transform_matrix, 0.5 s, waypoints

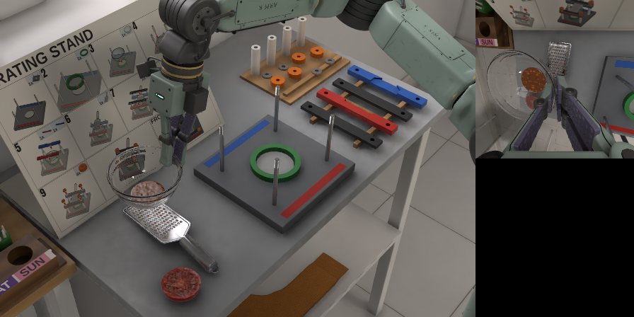R 530 460 151, -8 24 -97, 32 -91 -25, 4. Base. Camera -204 772 882, 63 -38 -68, -51 -86 0
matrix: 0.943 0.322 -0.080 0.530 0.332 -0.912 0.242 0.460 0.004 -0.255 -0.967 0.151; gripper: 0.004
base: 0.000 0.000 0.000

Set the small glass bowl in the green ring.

matrix: 0.943 0.322 -0.085 0.541 0.332 -0.912 0.239 0.303 0.000 -0.253 -0.967 0.194; gripper: 0.000
